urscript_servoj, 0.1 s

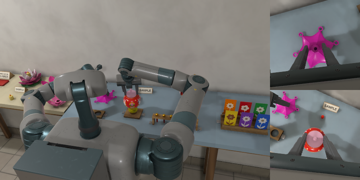R joints 89 14 -76 106 -114 97 73, 629 49 160, 44 12 -89, 26 -97 0, 56. L joints 74 45 -70 93 -117 78 38, 762 290 38, 44 -6 -90, -14 -99 0, 48. Torso joints 574. Base. Camera -435 -322 928, 79 26 -56, 26 -96 -8
servoj([1.5543, 0.2387, -1.3205, 1.8549, -1.9868, 1.6901, 1.2728]) # right
rq_move(144) # right
servoj([1.2842, 0.7771, -1.2193, 1.6163, -2.0498, 1.3571, 0.6597]) # left
rq_move(160) # left
set_torso([0.574])
set_base([0.000, 0.000, 0.0000])

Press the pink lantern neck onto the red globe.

servoj([1.5418, 0.2418, -1.3276, 1.8600, -1.9980, 1.6822, 1.2759]) # right
rq_move(164) # right
